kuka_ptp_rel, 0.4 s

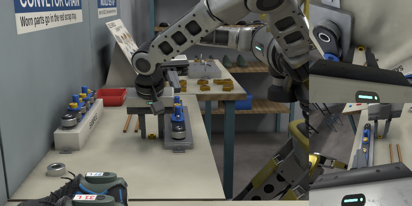R joints 94 30 -93 107 -45 41 -51, 354 92 98, -24 82 -51, 96 29 0, 0. L joints -36 135 19 109 -37 48 -70, 415 240 16, 1 -34 -94, 100 3 0, 32. Torso joints 291. Base. Camera 343 1154 326, 7 -97 -25, -100 -6 -3

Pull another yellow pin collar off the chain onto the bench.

L: PTP_REL {A1 1.50, A2 0.02, A3 0.26, A4 -0.01, A5 0.51, A6 1.48, A7 0.38}
